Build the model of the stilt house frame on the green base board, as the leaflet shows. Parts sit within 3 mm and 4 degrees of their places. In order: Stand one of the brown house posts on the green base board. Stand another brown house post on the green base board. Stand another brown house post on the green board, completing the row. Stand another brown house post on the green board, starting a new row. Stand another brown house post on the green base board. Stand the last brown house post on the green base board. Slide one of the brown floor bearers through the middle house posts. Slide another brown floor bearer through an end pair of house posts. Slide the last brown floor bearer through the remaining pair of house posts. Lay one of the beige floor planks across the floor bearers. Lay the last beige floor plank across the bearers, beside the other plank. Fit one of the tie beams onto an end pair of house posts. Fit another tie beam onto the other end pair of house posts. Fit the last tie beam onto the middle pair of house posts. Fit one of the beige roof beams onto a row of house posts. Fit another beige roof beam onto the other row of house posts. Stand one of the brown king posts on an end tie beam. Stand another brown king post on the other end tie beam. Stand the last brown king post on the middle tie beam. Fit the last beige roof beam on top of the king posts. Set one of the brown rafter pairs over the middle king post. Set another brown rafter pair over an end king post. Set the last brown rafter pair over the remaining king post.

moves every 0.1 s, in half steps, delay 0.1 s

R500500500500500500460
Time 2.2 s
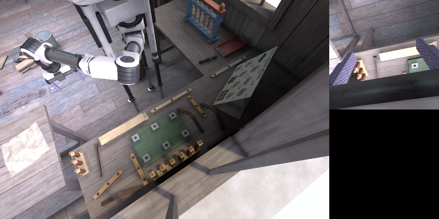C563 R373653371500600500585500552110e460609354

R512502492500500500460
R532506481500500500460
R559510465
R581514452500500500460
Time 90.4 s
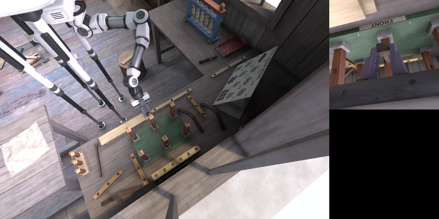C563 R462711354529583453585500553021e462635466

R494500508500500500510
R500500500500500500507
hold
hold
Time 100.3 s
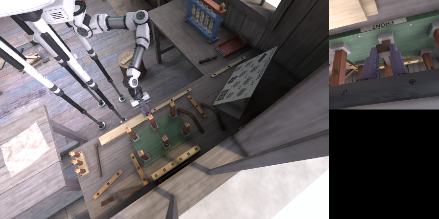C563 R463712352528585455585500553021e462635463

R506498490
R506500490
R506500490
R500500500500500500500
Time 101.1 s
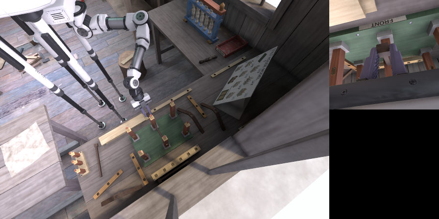C563 R463712351528585455584501554021e462635463

hold
R498500500498502500510
R498500502498502500507
R496500506
R496502508
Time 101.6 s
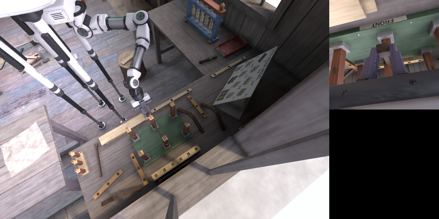C563 R463712352528585454585501553028e462636463

R498502508
R500502506
hold
hold
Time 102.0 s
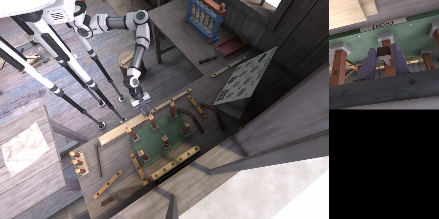C563 R463712353528584454585501553028e462636465

hold
hold
R498500502
R496500508
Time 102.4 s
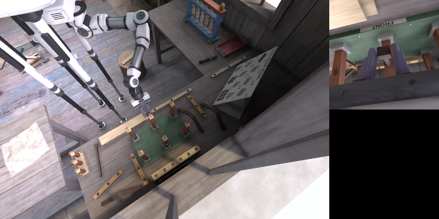C563 R462712353528584454585501553028e462636465

R492500514
R494500512
hold
R500500500
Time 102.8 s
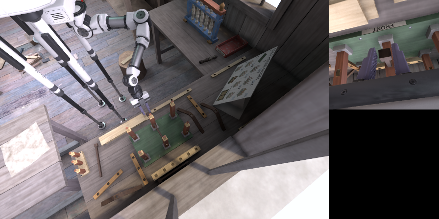C563 R461712355528584454585501553028e462636466

hold
hold
R504498494
R506496488
R508494484502500500500
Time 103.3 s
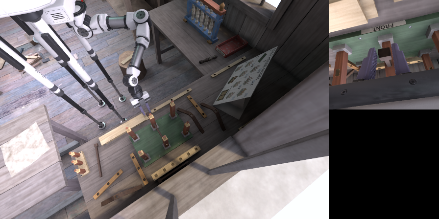C563 R462712354528584454585501553028e462636466

R506494484
R504496490e498492486
R502500496500498500500
R500500500
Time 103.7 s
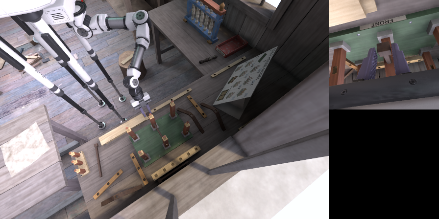C563 R463711352528585455584501554028e462635463

hold
R500500500500500500472
R500500500
hold
hold
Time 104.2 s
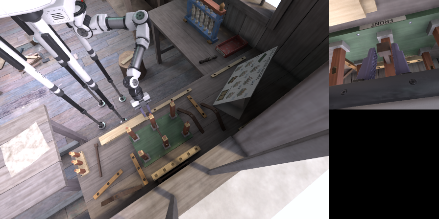C563 R463711352528585455584501554021e462635463

hold
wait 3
R492502514500502500509
R486504524
R488504522
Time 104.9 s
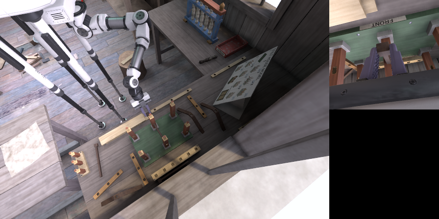C563 R462711353528585455585500553021e462635465

R492500512502500502510
R500498502500500500507
hold
hold
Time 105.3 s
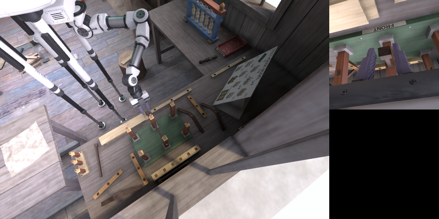C563 R461711355528585455585500553031e462635466

hold
hold
hold
hold
